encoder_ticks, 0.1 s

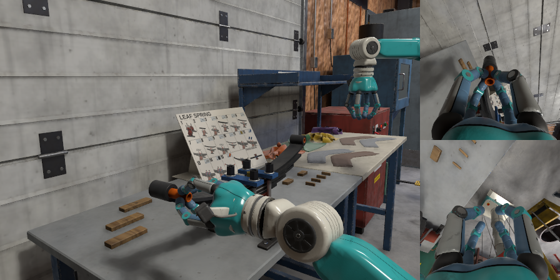R joints 97 94 -81 119 111 -91 -123, 369 -371 263, -1 0 -100, -98 20 1, 30, tips 0 -22 123, 22 0 123, 0 22 123, -22 0 123. L joints 5 31 4 116 -157 28 38, 553 375 194, 99 -12 0, 5 46 89, 12, tips 0 12 123, 13 0 122, 0 -14 122, -13 0 123. Torso joints 427. Base. Camera 247 795 381, 52 -84 -17, -85 -52 -3
3152,3115,1130,3400,3311,1016,644,30,0,-22,123,22,0,123,0,22,123,-22,0,123,2109,2398,2097,3371,264,2367,2480,12,0,12,123,13,0,122,0,-14,122,-13,0,123,427,0,0,2048

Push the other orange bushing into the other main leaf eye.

3153,3116,1131,3400,3312,1014,644,30,0,-21,123,22,0,123,0,22,123,-23,0,123,2120,2385,2105,3362,280,2374,2452,0,0,4,119,1,-1,116,1,-2,116,0,-1,116,426,0,0,2048
